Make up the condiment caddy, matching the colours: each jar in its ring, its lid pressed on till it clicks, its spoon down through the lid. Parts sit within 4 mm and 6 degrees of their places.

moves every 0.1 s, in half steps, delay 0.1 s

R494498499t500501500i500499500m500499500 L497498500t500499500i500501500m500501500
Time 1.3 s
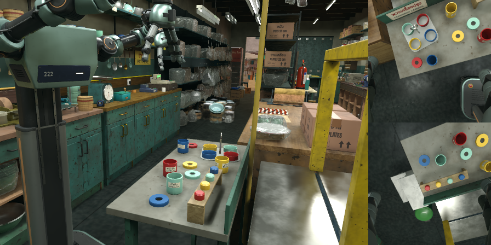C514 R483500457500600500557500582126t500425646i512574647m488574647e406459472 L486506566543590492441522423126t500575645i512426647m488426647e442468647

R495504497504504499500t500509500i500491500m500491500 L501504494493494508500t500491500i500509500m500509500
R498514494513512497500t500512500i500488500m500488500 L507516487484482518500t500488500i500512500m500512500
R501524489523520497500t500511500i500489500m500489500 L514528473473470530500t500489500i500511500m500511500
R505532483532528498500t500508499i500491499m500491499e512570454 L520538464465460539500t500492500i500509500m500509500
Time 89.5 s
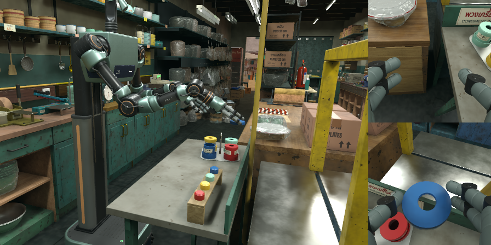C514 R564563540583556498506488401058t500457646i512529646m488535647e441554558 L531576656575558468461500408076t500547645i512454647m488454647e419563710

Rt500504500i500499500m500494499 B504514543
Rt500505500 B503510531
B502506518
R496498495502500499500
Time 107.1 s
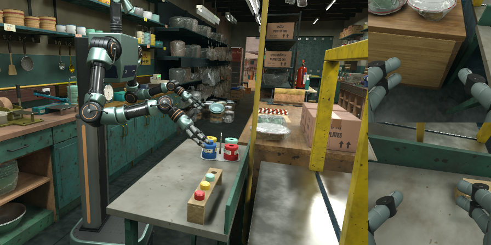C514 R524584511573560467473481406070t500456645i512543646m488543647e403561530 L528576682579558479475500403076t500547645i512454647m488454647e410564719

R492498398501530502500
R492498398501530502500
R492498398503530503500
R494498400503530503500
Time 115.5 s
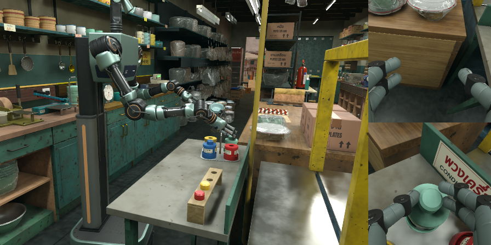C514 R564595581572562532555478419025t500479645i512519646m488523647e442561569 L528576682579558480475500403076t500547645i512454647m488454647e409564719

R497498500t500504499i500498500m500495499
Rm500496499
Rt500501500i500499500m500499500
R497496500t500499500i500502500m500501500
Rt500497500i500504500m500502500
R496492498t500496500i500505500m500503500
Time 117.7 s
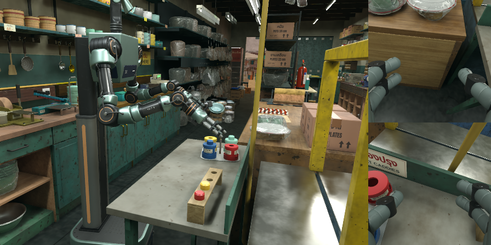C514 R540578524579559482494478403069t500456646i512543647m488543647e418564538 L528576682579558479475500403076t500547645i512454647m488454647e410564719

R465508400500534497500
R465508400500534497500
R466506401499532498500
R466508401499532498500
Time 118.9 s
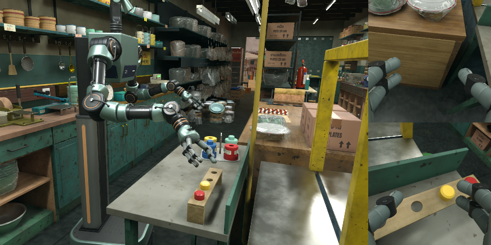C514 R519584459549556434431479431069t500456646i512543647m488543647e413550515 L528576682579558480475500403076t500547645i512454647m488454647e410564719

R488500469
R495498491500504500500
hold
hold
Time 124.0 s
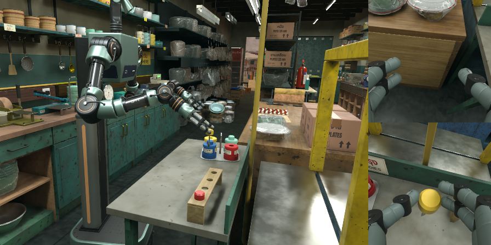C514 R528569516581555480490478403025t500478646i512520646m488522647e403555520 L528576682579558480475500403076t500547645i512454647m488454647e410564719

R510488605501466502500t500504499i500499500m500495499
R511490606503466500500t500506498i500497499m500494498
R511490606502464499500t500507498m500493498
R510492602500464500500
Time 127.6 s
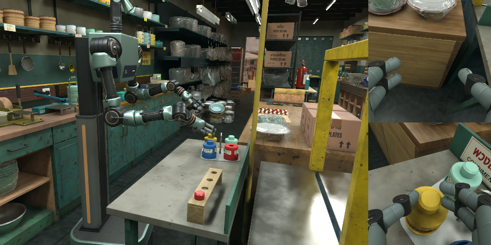C514 R537594584570555545565479427026t500478646i512521646m488522647e417570566 L528576682579558480475500403076t500547645i512454647m488454647e410564719

Rt500504499i500499500m500496499
R497498500t500507498i500496499m500494498
Rt500508498m500493498
Rt500503499i500499500m500496499
Rt500499500i500503500m500499500
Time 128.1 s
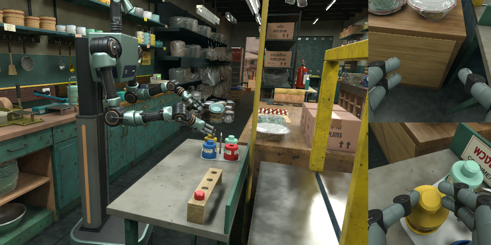C514 R537594584570555545565479427024t500479645i512519646m488522647e417570566 L528576682579558480475500403076t500547645i512454647m488454647e410564719

R499496498t500497500i500505501m500501500
Rt500496500i500505501m500503500
R495484497t500495500i500505500m500504500
R482466491t500492500i500509500m500508500
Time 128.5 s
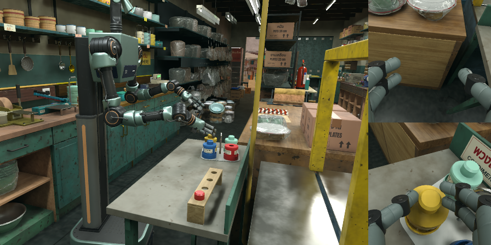C514 R537594584570556545565479427029t500476645i512522646m488523647e417570566 L528576682579558480475500403076t500547645i512454647m488454647e410564719

R473452473500504500500t500485500i500516500m500515499
R470450447500512500500t500483500i500518500m500517499
R472460425500520500500
R477482408500528500500m500507500
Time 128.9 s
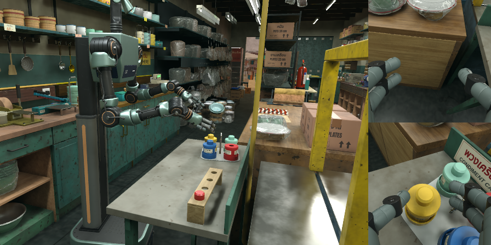C514 R532586578571556542562479424056t500462646i512536646m488537647e413570560 L528576682579558479475500403076t500547645i512454647m488454647e410564719

R482494399502534499500i500503500
R484500397500536497500
R484500397499536498500
R483500396499536498500
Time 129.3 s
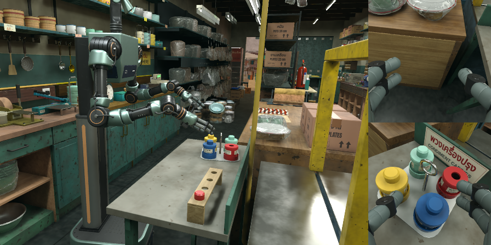C514 R529584557579555526543479412070t500456645i512543646m488543647e404567544 L528576682579558479475500403076t500547645i512454647m488454647e410564719

R484498397499536498500
R484500397500536500500
R485500399500536500500
R485500399499536498500
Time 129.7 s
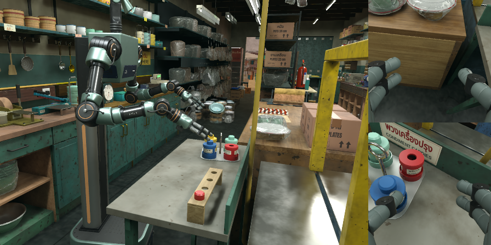C514 R525584535583555504519478404070t500456645i512543646m488543647e398561530 L528576682579558479475500403076t500547645i512454647m488454647e410564719

R484500400500536497500
R484500397502536499500
R485500399500534500500
R484500397499536498500
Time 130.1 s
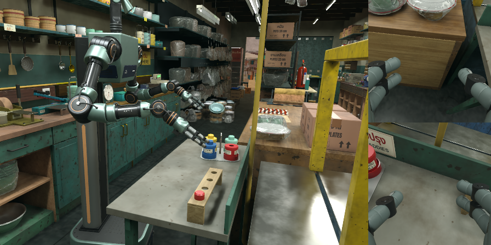C514 R522584513582555483494479402070t500456645i512543646m488543647e395553519 L528576682579558479475500403076t500547645i512454647m488454647e410564719

R485500399499536498500
R485498399500536500500
R486498400500536500500
R485498399499536498500
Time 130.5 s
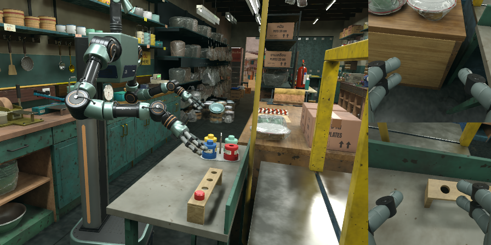C514 R519585490575554463470479407070t500456645i512543646m488543647e396547512 L528576682579558480475500403076t500547645i512454647m488454647e410564719

R485498399499536498500
R486500400499534498500
R486500400500534500500
R486498400500536500500
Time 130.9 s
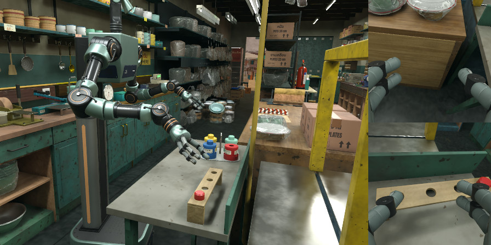C514 R516585468564554445447479418070t500456645i512543646m488543647e400545510 L528576682579558480475500403076t500547645i512454647m488454647e410564719

R486496400499536498500
R486498400497534500500
R488500412498530501500
R489500429500526500500
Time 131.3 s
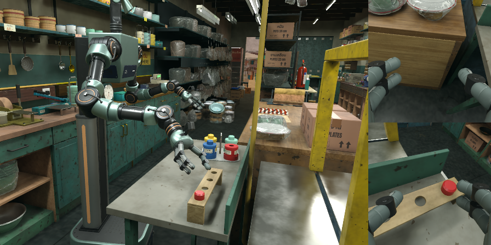C514 R513585446548553431428479434070t500456645i512543646m488543647e409545510 L528576682579558480475500403076t500547645i512454647m488454647e410564719

R492498455499518498500
R495496481
hold
hold
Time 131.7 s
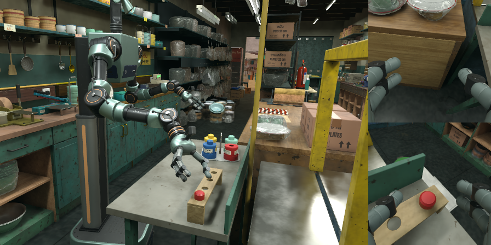C514 R511586435539553425420479444070t500456645i512543646m488543647e416545510 L528576682579558480475500403076t500547645i512454647m488454647e410564719

hold
hold
R499498506
hold
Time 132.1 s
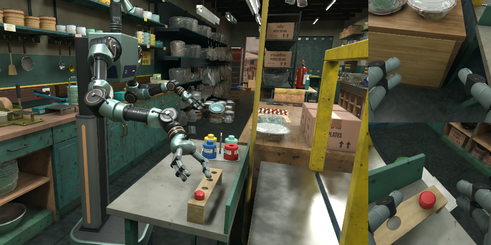C514 R511586435539553425420479444070t500456645i512543646m488543647e416545510 L528576682579558480475500403076t500547645i512454647m488454647e409564719

hold
hold
R501514492t500508500i500491500m500492500
R505532481t500512500i500488500m500488500
R508542478t500512500i500488500m500488500
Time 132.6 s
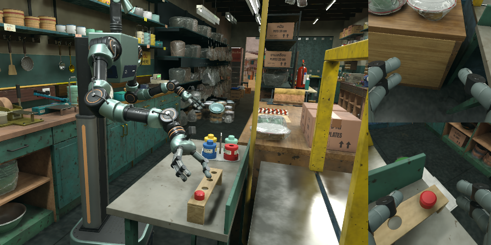C514 R512587435539553425420479444067t500457646i512541646m488542647e417545511 L528576682579558480475500403076t500547645i512454647m488454647e410564719

R509538480500500500500t500512500i500488500m500488500
R506530485t500512500i500488500m500488500
R504520492t500503499i500498500m500497499
R500508497500500500500t500513496i500491498m500490497
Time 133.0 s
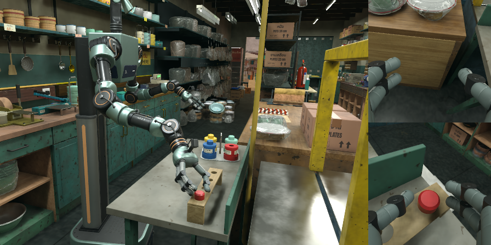C514 R514595430539553425420479444037t500473646i512526646m488527647e424546514 L528576682579558480475500403076t500547645i512454647m488454647e410564719

R497500500t500502500i500499500m500498500
Rt500511497i500491498m500491498
Rt500518493i500486495m500484495
R498494501t500523490i500482494m500480493
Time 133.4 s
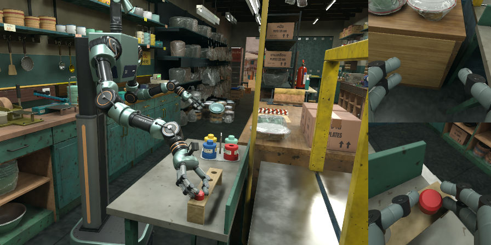C514 R514597429539553425420479444026t500479644i512521646m488523646e426546515 L528576682579558480475500403076t500547645i512454647m488454647e409564719

R497474503t500518492i500490496m500482494
R496448501t500516494i500496500m500482495
R497426500t500510497i500503502m500484496
R498418504500498500500t500507498i500505503m500485496
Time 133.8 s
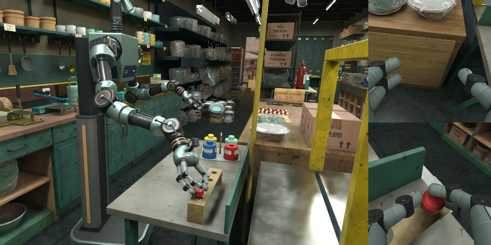C514 R514592429539553425420479444015t500484643i512506641m488525647e423545513 L529576682579558480475500403076t500547645i512454647m488454647e409564719

R504420517500494500500t500503500i500507503m500487497
R510430535500486500500t500501500i500507503m500490498
R519454559500476500500t500499500i500507502m500492498
R523478579500468500500i500506501m500494498
